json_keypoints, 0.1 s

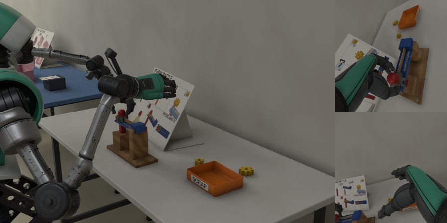R 477 -225 1131, 34 79 -51, 94 -25 24, 96, tips 15 -12 123, 21 106 124, 4 106 125, -13 107 122, -28 104 102. L 509 203 932, 0 2 -100, -79 61 1, 43, tips 15 -18 125, 24 -75 126, 6 -76 126, -10 -40 66, -21 -39 60. Base. Camera -16 -1459 1484, 38 87 -31, 91 -41 -2
{"right": {"points": [435.8, -320.2, 1191.5, 422.6, -210.6, 1116.7, 531.4, -240.1, 1144.5], "thumb": [14.9, -12.0, 123.1], "index": [21.1, 105.6, 124.2], "middle": [3.9, 106.3, 125.3], "ring": [-12.6, 106.7, 121.6], "little": [-28.1, 104.4, 102.2]}, "left": {"points": [509.1, 201.1, 1052.3, 484.6, 222.5, 932.6, 534.2, 183.8, 932.0], "thumb": [15.1, -17.6, 124.5], "index": [23.5, -75.2, 125.9], "middle": [6.5, -76.0, 125.9], "ring": [-10.1, -40.0, 66.2], "little": [-21.4, -39.0, 59.6]}, "base": [0.0, 0.0, 0.000]}

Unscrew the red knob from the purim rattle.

{"right": {"points": [436.1, -319.9, 1191.2, 423.0, -210.4, 1116.4, 531.7, -239.9, 1144.2]}, "left": {"points": [510.0, 202.6, 1051.9, 494.9, 231.5, 932.2, 525.6, 176.2, 931.7], "thumb": [14.9, -17.5, 124.5], "middle": [6.5, -76.1, 125.9], "ring": [-10.1, -40.0, 66.4], "little": [-21.0, -39.5, 59.3]}, "base": [-0.1, 0.0, 0.000]}
